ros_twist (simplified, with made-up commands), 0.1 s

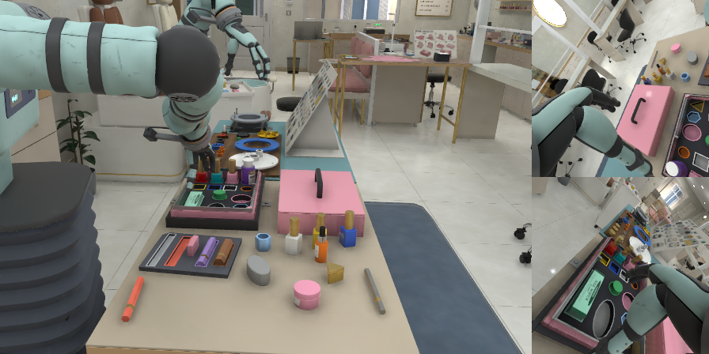R 396 89 96, -1 2 -100, 41 91 1, 81, tips 13 -22 97, 18 101 97, 3 101 98. L 516 205 309, 0 0 -100, -71 71 0, 81, tips 13 10 103, 18 -89 104, 3 -90 105. Base. Camera 331 -881 466, 20 91 -35, 98 -21 2

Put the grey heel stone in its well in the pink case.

right_twist: {linear: {x: 0.036, y: -0.099, z: 0.020}, angular: {x: -0.05, y: 0.02, z: -0.44}}
right_gripper: {position: 0.081}
right_thumb: {thumb_x: 0.000, thumb_y: 0.000, thumb_z: 0.000}
right_index: {index_x: 0.000, index_y: 0.000, index_z: 0.000}
right_middle: {middle_x: 0.000, middle_y: 0.000, middle_z: 0.000}
left_twist: {linear: {x: -0.001, y: -0.004, z: 0.001}, angular: {x: 0.00, y: 0.00, z: 0.00}}
left_gripper: {position: 0.081}
left_thumb: {thumb_x: 0.000, thumb_y: 0.000, thumb_z: 0.000}
left_index: {index_x: 0.000, index_y: 0.000, index_z: 0.000}
left_middle: {middle_x: 0.000, middle_y: 0.000, middle_z: 0.000}
cmd_vel: {linear: {x: 0.000, y: 0.000}, angular: {z: 0.00}}
